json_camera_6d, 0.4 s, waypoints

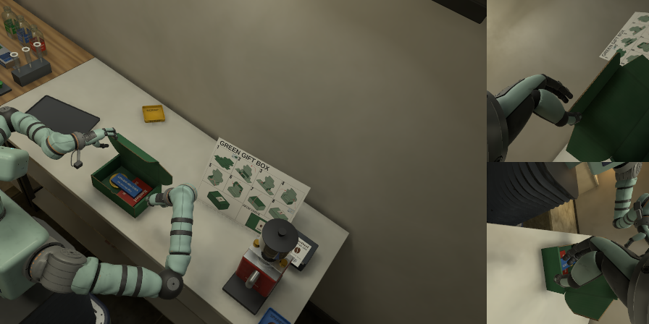R -318 160 1479, -12 29 95, -98 -16 -8, 30, tips 12 18 104, 18 61 106, 4 61 105. L -493 -77 1462, 28 19 94, -73 68 8, 31, tips 13 -18 104, 17 -61 105, 4 -61 105. Base. Camera 2316, 19 -61 -77
{"right": {"position": [-0.318, 0.160, 1.479], "rotation": [-0.129, 0.945, -0.301, -0.984, -0.160, -0.081], "gripper": 0.030, "thumb": [0.012, 0.018, 0.104], "index": [0.018, 0.061, 0.106], "middle": [0.004, 0.061, 0.105]}, "left": {"position": [-0.493, -0.077, 1.462], "rotation": [0.624, 0.707, -0.332, -0.728, 0.681, 0.081], "gripper": 0.031, "thumb": [0.013, -0.018, 0.104], "index": [0.017, -0.061, 0.105], "middle": [0.004, -0.061, 0.105]}, "base": [0.000, 0.000, 0.000]}

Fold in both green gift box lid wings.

{"right": {"position": [-0.319, 0.159, 1.479], "rotation": [-0.128, 0.945, -0.302, -0.984, -0.159, -0.080], "gripper": 0.031, "thumb": [0.013, 0.018, 0.105], "index": [0.018, 0.061, 0.106], "middle": [0.004, 0.061, 0.105]}, "left": {"position": [-0.531, -0.105, 1.472], "rotation": [0.219, 0.809, -0.545, -0.970, 0.240, -0.035], "gripper": 0.031, "thumb": [0.013, -0.018, 0.104], "index": [0.016, -0.061, 0.106], "middle": [0.004, -0.061, 0.105]}, "base": [0.000, 0.000, 0.000]}
